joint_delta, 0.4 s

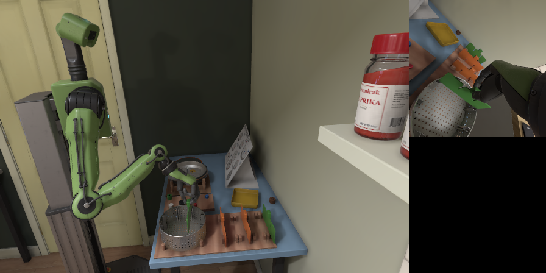R joints -12 32 133 -92 31, 378 -326 164, -8 -23 -97, 94 -35 1, 7, tips 16 38 125, 22 59 124, 4 59 123, -10 40 66. Torso joints 836. Base. Camera 202 -1084 720, 30 89 -35, 94 -34 -5

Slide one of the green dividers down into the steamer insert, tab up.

R499499499502499493t501519493i499492497m500492496r500500500 T456 B500500500
